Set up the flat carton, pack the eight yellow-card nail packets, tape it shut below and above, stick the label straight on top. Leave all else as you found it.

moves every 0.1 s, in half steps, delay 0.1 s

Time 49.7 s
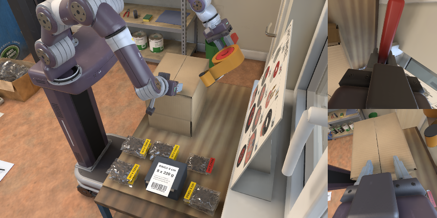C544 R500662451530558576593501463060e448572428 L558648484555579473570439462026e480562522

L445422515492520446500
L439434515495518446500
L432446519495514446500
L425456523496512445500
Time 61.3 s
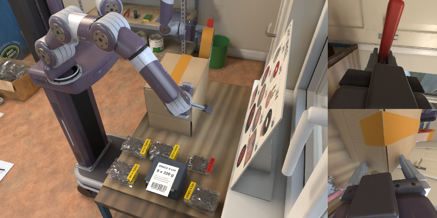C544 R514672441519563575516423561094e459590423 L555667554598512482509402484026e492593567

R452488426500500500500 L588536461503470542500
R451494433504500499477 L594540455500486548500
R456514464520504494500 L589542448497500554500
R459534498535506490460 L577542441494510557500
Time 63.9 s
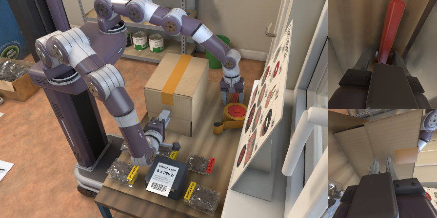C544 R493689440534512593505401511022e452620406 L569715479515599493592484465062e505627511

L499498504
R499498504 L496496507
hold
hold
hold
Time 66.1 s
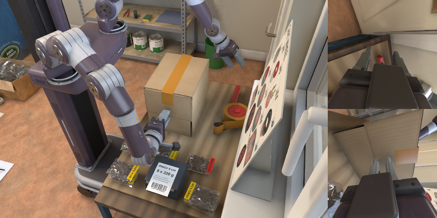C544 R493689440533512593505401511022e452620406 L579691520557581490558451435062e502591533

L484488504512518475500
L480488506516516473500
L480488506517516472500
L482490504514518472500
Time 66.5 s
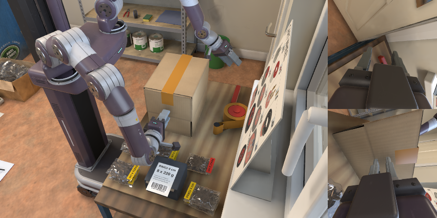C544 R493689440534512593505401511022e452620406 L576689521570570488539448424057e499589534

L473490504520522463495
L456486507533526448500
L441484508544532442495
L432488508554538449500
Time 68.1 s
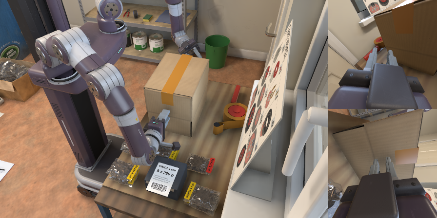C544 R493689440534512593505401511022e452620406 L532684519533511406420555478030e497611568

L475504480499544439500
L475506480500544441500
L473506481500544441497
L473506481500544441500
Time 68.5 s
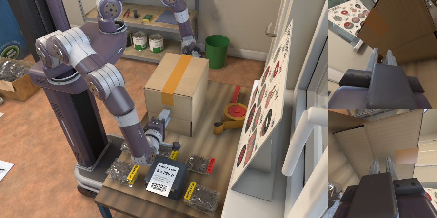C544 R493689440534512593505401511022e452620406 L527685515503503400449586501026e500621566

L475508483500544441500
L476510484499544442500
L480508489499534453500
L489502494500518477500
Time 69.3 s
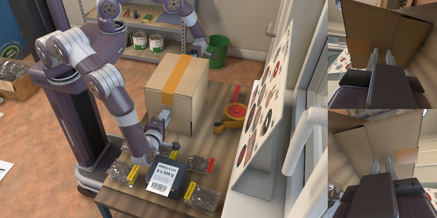C544 R493689440534512593505401511022e452620406 L520688510466513407504599512023e503624558

hold
L499498499
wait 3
R503498514 L490500487
R504498527 L483500474
R503498523 L486498477
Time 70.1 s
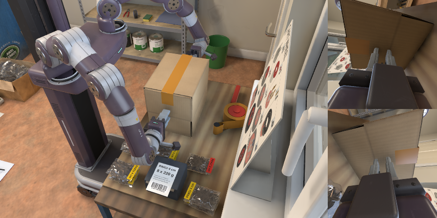C544 R494689441533512593505401511022e453619406 L520688509466512407504599512023e503624557

R501496513 L492494489
R501482510501500504500 L494482491500500506500
R501466513507500510500 L494468491501498513500
R501456513511502517500 L496456493503498520500
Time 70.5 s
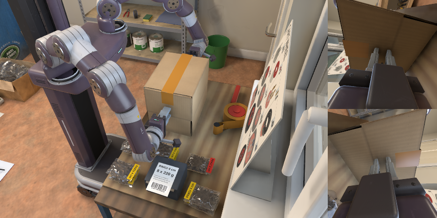C544 R494686443534512593507401510022e453616408 L519686506465511407501599511023e503620556

R503452514514502523500 L497452494504498527500
R504460516517502534500 L500458494508496537500
R507470516521502544500 L501470496515496547500
R510478518525504557500 L504478499519496560500
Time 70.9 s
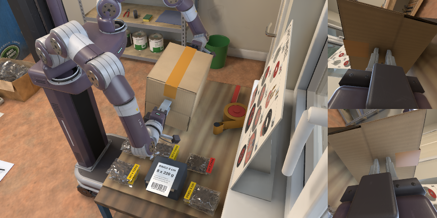C544 R495678444535508594524403500022e453611408 L519678507465508406483597514023e503616556

R510482521529504567500 L506482500524496569500
R510484521529504572500 L507486501525496574500
R511490520529504575500 L507490501526496575500
R513494521529504575500 L506496500529496575500
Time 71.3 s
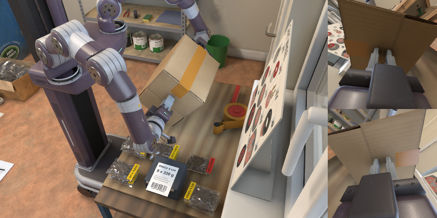C544 R497675446535505594565426480022e455609409 L522674509465505407439575527023e504614557

R511498520528504574500 L506498500529496575500
R511498520526504575500 L506500500531496577500
R510500521528504577500 L506500500531498577500
R510500521529504575500 L504502499531498577500
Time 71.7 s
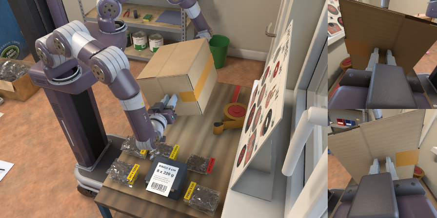C544 R499674448536504593591477466022e457608410 L524673511465504406409524535023e506615559

R508502517529504575500 L504502499532496575500
R507504516528504577500 L503504497532496575500
R506506514526504578500 L501506496533494574500
R504512513525504577500 L500512497535494572500
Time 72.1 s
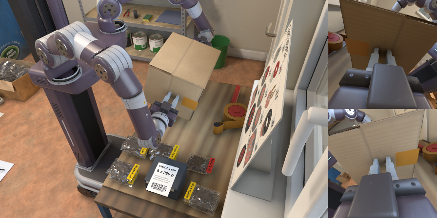C544 R501675450537504593586537464022e459608411 L526674512464505407412464532023e508616560

R504516513522504577500 L500516497536494571500
R504520510519506574500 L499520496535492567500
R503524509516508568500 L497524494533492562500
R500530508515508567500 L494532494533492560500
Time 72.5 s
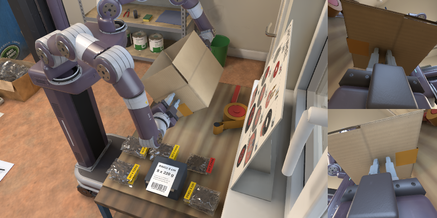C544 R502678451536509593551582472022e460609411 L527677513465509407443419514023e508617560

R501538507514508562500 L494540494534492554500
R501546507510508552500 L496544493531492545500
R501548507505506542500 L496548493527492536500
R499542507503504528500 L493544493518494524500
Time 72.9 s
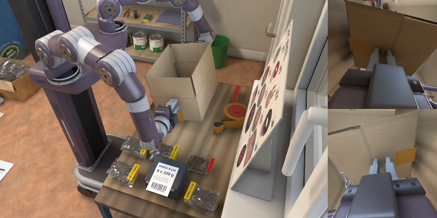C544 R502686451537515592508598480022e461613411 L528685514465516408479403491023e509620560

R499536507500504517500 L493536493510498513500
R500530508499502510500 L494530491507500507500
R500526508 L494526491
R500514508500500503500 L493516493
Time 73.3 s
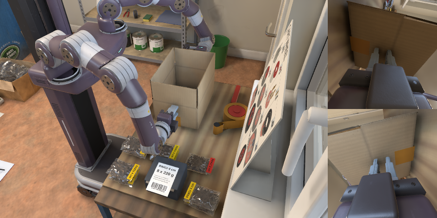C544 R502694451536519591493598482021e461618411 L528693514465519408492402482023e509626560

L493508493503498500500
L493506493
hold
R500500506497500500500 L493504496504500499500
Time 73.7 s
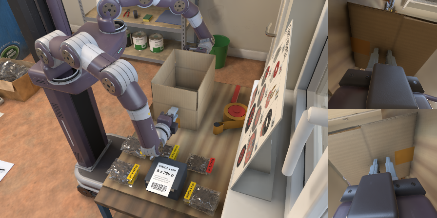C544 R501696451536519591492598483022e461620411 L528695514466519408493402482024e509628560

R496494490492500494500 L501500510504500490497
R492486474483502486500 L510492527509496477500
R489474466466504469500 L517476531513490453500
R490464467452506452500 L517464528516486434500
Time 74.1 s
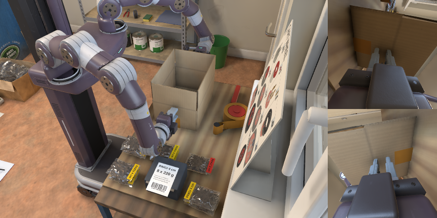C544 R501695448538523590497597477022e460617410 L529695516469524408486403479021e509624562

R492460472448506447500 L517462526516486428500
R495464472449506452508 L518466524516486431509
R499468470448506450500 L522468523516484428500
R503470469447506446518 L525468523516484425509
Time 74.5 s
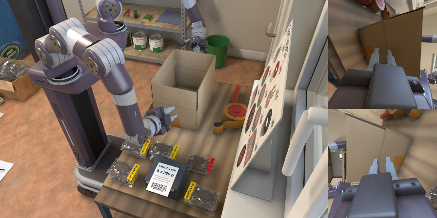C544 R500687441553537576527578443022e454600409 L533687522497544410444425465031e503602566

R503470466442506442500 L527468524519484420500
R502470465438506440528 L528468526519482417510
R500470466438508440500 L527468527518482415500
R502470467442508442510 L527470527518482418510
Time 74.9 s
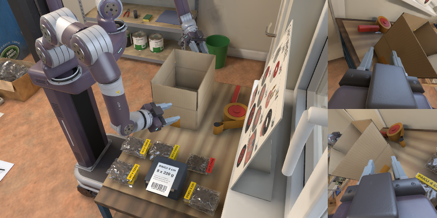C544 R500681434573538557548531418050e447591411 L539681527536545419419472449050e494591567

R503472469444508443500 L527470524518482421500
R502474465447512449500 L527470524518478427500
R495484452461534474500 L525480528522456456500e476508473
R485494436480560500500 L521494536521432487500
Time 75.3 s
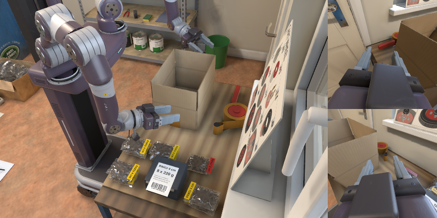C544 R501675427590524537543475413060e443593410 L545675533568525431427527437060e489594567

R477500428491574508500 L512498535521420504500
R474502422494576511500 L505496537520420511500
R477506416496578513500 L498492533517436531500
R484508412497574514509 L490484524510458552500
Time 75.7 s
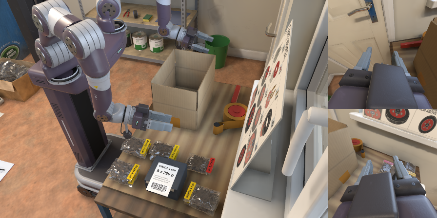C544 R497675412595529488499465406060e443589417 L549674541593531480468540414060e484588551

R502516405510560524500 L481478515501476569500
R522524403527544536508 L473474510498488581500
R539532408539530546500 L469472505495492586500
R547534417548522554508 L467472504497492588500
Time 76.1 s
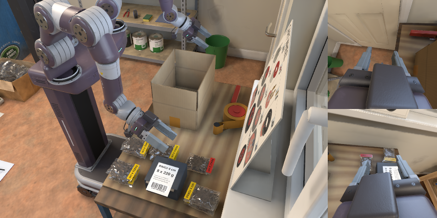C544 R498679391574547453465467412077e447583423 L545671545571571500470530409060e475567545

R553532423553518557500 L469470505497492588500
R549528427552518556509 L470472507498492581500
R542522434546516553500 L480492503497496551500
R536520442543512547500 L491516503496500521500
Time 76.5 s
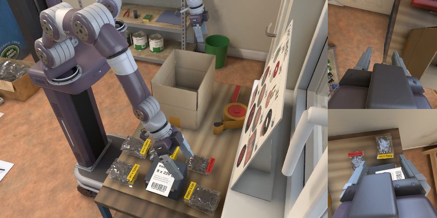C544 R509687374541585468462485409094e452582417 L538665545516599499464505407060e478561546

R522522459532510536500 L496520501
R506530483514506517500 L497510500
R497528497
R496514501500500500500
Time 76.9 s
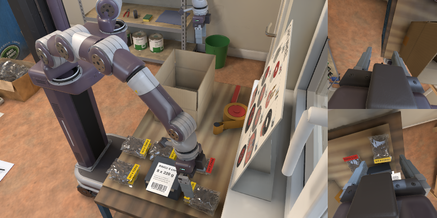C544 R515693365516598488458496409094e459600409 L537668545507600497464500407060e482564546

R497502503
hold
hold
R514524497 L499498501
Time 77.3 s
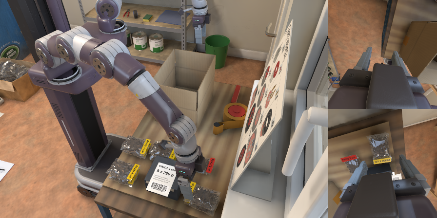C544 R515695365516598489458496409094e459602409 L537668546507600497464500407060e482564546

R528552492
R526566492
R518564493
R510556496
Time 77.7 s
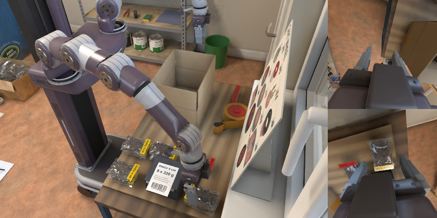C544 R519704364515598489458496409094e462615408 L537668546507600497464500407060e482564546

R504544499
R500526500
hold
hold
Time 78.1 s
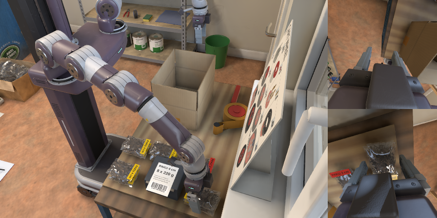C544 R521714363516598489458496409094e462628408 L537668546507600497464500407060e482564546

R497498503499500499492
hold
R499496501500500500492
hold
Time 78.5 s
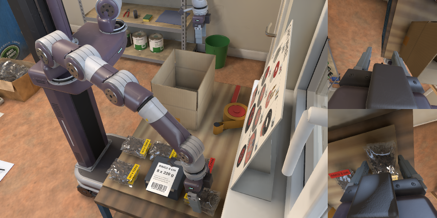C544 R521714363516598488458496409086e462628408 L537668546507600497464500407060e482564546

R499498501500500500492
hold
R496498501499500499492
hold
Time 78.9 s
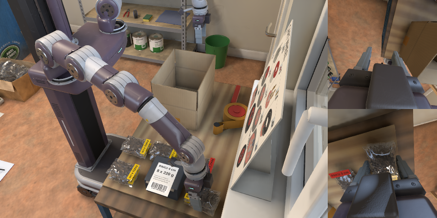C544 R521714363516598488458496409075e462628408 L537668546507600497464500407060e482564546

hold
R499498501
hold
hold
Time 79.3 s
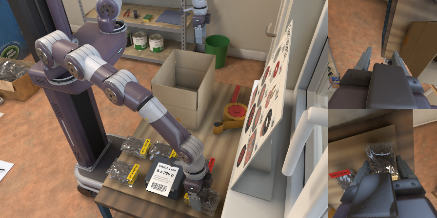C544 R521714363516598488458496409075e462627408 L537668546507600497464500407060e482564546

R490456507
R483416517
R483394542503500500500
R485400571506500503500
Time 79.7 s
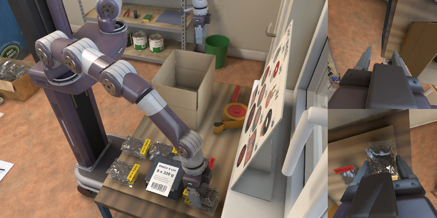C544 R520706364517598487458496409075e462615409 L538668545507600498464500407060e482564546

R494402593
R498404609504498504500
R498406615507498504500
R496406616507498504500
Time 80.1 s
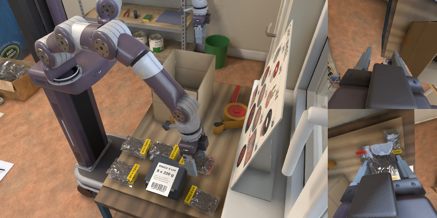C544 R518686382516598490459497409075e460590419 L537668546507600497464500407060e482564546

R496408616506498503500
R496414619506498503500
R493430622504498501500
R489446629504498499500
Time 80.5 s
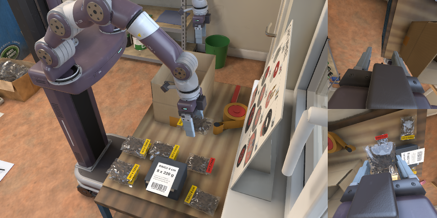C544 R518667407514599493460499409075e456572434 L537668546507600497464500407060e482564546

R483466634503498497500
R479482638500498497500
R476494641499498496500
R479500641500498494500
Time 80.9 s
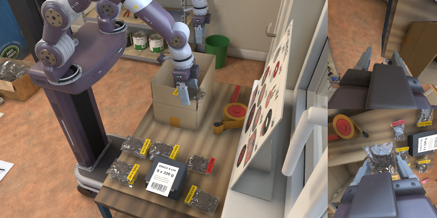C544 R515660435515599493461500408075e450562449 L537668546507600497464500407060e482564546

R498506637501498496500
R519512630
R537520626501498499500
R547522625
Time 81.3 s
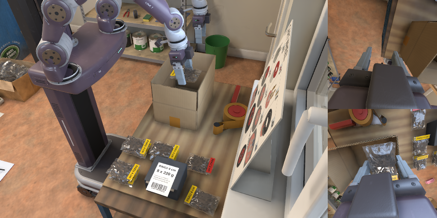C544 R514662464517598492462500408075e450562463 L537668546507600497464500407060e482564546

R550522625
R544520616
R525510574
R507502527
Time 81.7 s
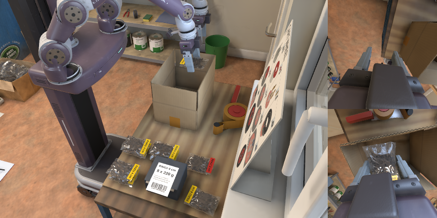C544 R524667490517598492462499408075e458573476 L538669546507600497464500407060e482564546

hold
hold
hold
hold
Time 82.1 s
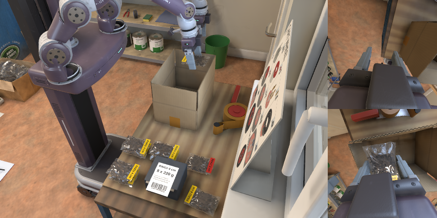C544 R525668493518598493462500407075e459574478 L537668546507600497464500407060e482564546

R503544497
R507592493
R509612492
R509608494
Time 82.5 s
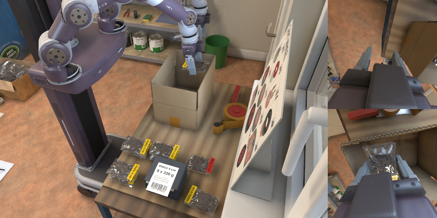C544 R527681492518598493462500407075e465584479 L537668546507600497464500407060e482564546

R504606496
R503602497
R500596497
R500590497
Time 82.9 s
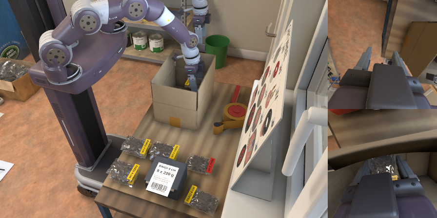C544 R528701492518598493462500407075e469597480 L537668546507600497464500407060e482564546

R500572497
R499552499499500499515
R497526500
R497508500
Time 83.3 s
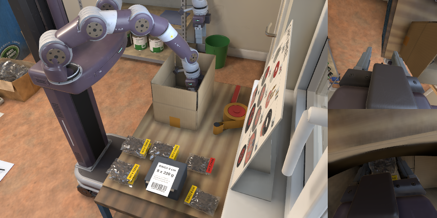C544 R529718491518598492462499407086e472610481 L537668546507600497464500407060e482564546

hold
hold
hold
R496448499
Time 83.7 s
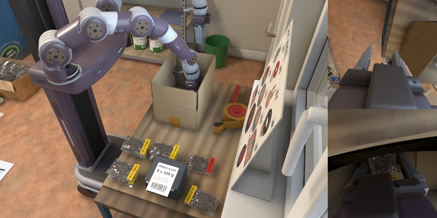C544 R529718491518598492462500407090e472611481 L537668546507600497464500407060e482564546

R494394500500500500500
R491368503
R490366501
R490364501501500501500
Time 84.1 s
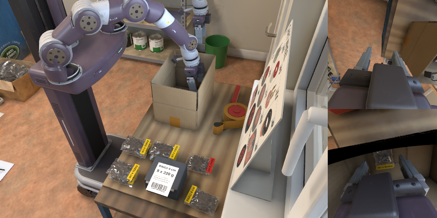C544 R528698492519598493462500407090e469596480 L537668546507600497464500407060e482564546

R487364498
R476378479501502504500
R464400452501502510500
R448428416504500516500
